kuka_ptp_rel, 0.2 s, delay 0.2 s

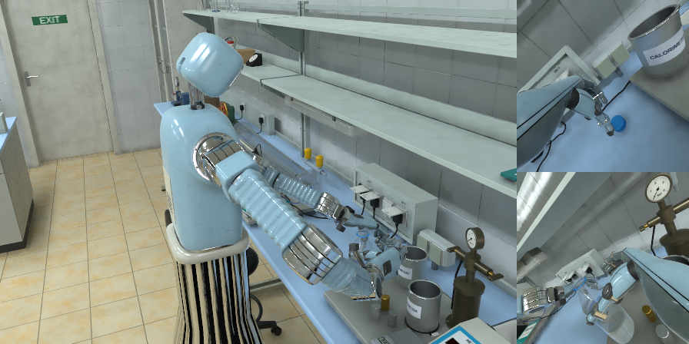R joints 20 71 -65 95 -138 -31 -86, 447 -187 196, -7 96 -28, 100 7 0, 108, tips 16 23 126, 25 155 127, 7 155 127, -11 156 122, -28 156 103. L joints 41 24 -63 71 2 -46 71, 592 38 46, 0 0 -100, -99 11 0, 60, tips 16 -51 128, 25 -127 127, 6 -127 127, -11 -127 122, -27 -130 106. Torso joints 641. Camera -242 -1197 927, 30 88 -37, 94 -35 -5

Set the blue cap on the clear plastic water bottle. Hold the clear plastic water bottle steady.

R: PTP_REL {A1 -0.64, A2 -3.47, A3 0.28, A4 -1.52, A5 0.03, A6 0.99, A7 -2.18}
L: PTP_REL {A1 -0.29, A2 -2.58, A3 0.28, A4 -5.99, A5 -2.18, A6 3.80, A7 1.07}
L: GRIP(53.0)
L: SET_thumb({thumb_x 0.1, thumb_y -2.6, thumb_z 0.0})
L: SET_index({index_x 0.0, index_y 2.7, index_z 0.0})
L: SET_middle({middle_x 0.0, middle_y 1.0, middle_z 0.0})
